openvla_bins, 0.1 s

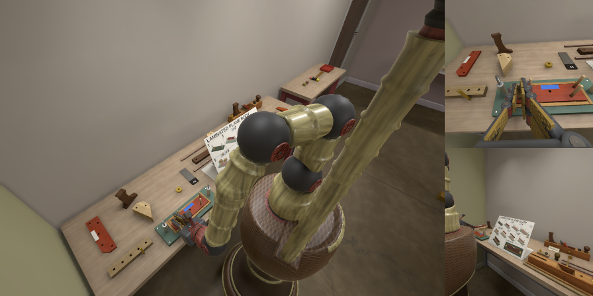R -198 310 869, -63 1 78, 68 -49 55, 6. Base. Camera 914, 2 -72 -69

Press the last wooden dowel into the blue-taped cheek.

128 128 128 128 128 128 0 128 128 128
